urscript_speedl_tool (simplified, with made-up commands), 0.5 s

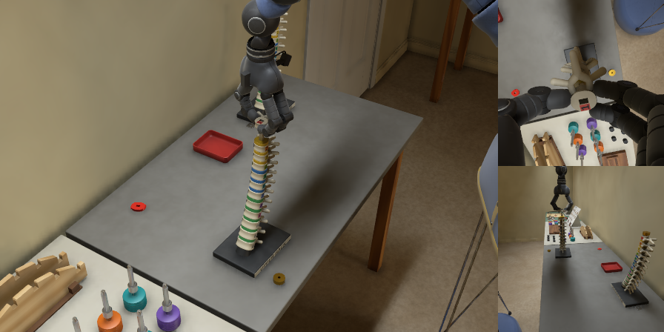R 28 818 1174, 1 100 1, 62 0 -78, 22, tips 0 -22 159, 15 23 160, -15 21 159. Base. Camera 1183, 0 62 78, 100 0 0

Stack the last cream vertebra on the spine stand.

speedl(in_tool([-0.001, 0.000, 0.034, 0.00, 0.00, 0.00]), a=5)
rq_move(244)
set_thumb([0.000, 0.000, 0.000])
set_index([0.000, 0.000, 0.000])
set_middle([0.000, 0.000, 0.000])
set_base([0.000, 0.000, 0.000])
